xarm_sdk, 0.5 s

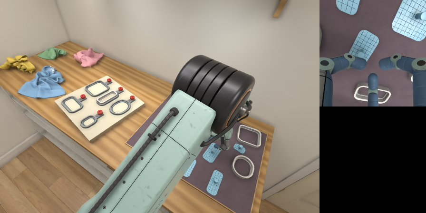R 549 -103 905, -7 6 -100, 15 99 5, 24, tips 0 -20 133, 17 10 132, -17 10 132. Base. Camera 81 -90 1551, 60 34 -72, 53 -85 4
arm.set_servo_cartesian([548.8, -102.7, 905.2, 177.1, -4.5, 171.5])
arm.set_gripper_position(142)
arm.move_thumb(0.0, -20.1, 132.8)
arm.move_index(17.2, 10.1, 132.4)
arm.move_middle(-16.8, 10.1, 132.2)
base.move(0.0, 0.0, 0.0)

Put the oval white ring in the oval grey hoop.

arm.set_servo_cartesian([553.9, -242.5, 902.2, 175.7, -7.0, 173.3])
arm.set_gripper_position(144)
arm.move_thumb(0.0, -19.7, 132.7)
arm.move_index(17.7, 10.2, 132.3)
arm.move_middle(-17.0, 10.4, 132.3)
base.move(0.0, 0.2, 0.0)
